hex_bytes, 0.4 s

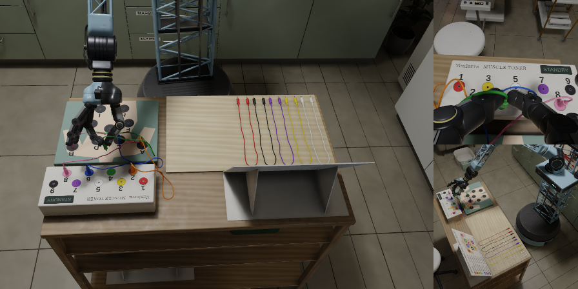R -295 969 738, 3 69 -72, -100 -2 -5, 1, tips 0 -13 176, 30 95 176, 0 11 178, -30 95 176. Base. Camera 1970, 5 80 60, 100 -6 0

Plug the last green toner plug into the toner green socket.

7BB7DFA42800800800FFF800800800800800800800800800800800800800800800
